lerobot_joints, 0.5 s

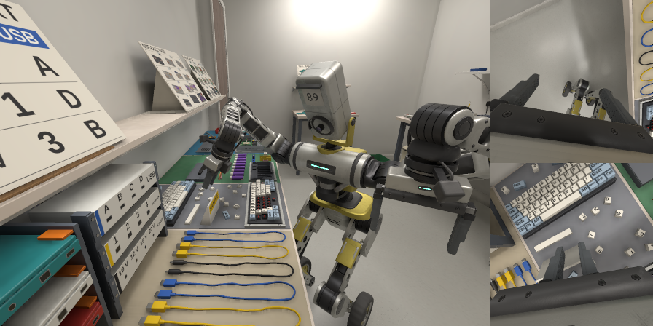R joints 141 27 -127 95 -71 93 116, 469 -226 905, 18 -42 -89, -91 -41 0, 26. L joints 150 55 -126 90 -58 106 -140, 400 340 954, 0 0 -100, 19 -98 0, 110. Torso joints 163. Base. Camera 865 384 1239, -64 -68 -35, -72 69 -4
{"right_j1.pos": 141.2, "right_j2.pos": 27.2, "right_j3.pos": -127.4, "right_j4.pos": 94.7, "right_j5.pos": -71.0, "right_j6.pos": 93.1, "right_j7.pos": 115.8, "right_grip.pos": 23, "left_j1.pos": 150.3, "left_j2.pos": 54.8, "left_j3.pos": -126.4, "left_j4.pos": 89.6, "left_j5.pos": -58.5, "left_j6.pos": 106.3, "left_j7.pos": -140.2, "left_grip.pos": 100, "t1.pos": 163.4, "forward.pos": 0.0, "left.pos": 0.0, "turn_left.pos": 0.0}

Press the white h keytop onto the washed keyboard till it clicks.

{"right_j1.pos": 131.7, "right_j2.pos": 20.7, "right_j3.pos": -131.8, "right_j4.pos": 70.6, "right_j5.pos": -67.6, "right_j6.pos": 98.6, "right_j7.pos": 122.4, "right_grip.pos": 23, "left_j1.pos": 150.3, "left_j2.pos": 54.8, "left_j3.pos": -126.4, "left_j4.pos": 89.6, "left_j5.pos": -58.4, "left_j6.pos": 106.3, "left_j7.pos": -140.2, "left_grip.pos": 100, "t1.pos": 163.4, "forward.pos": 0.0, "left.pos": 0.0, "turn_left.pos": 0.0}
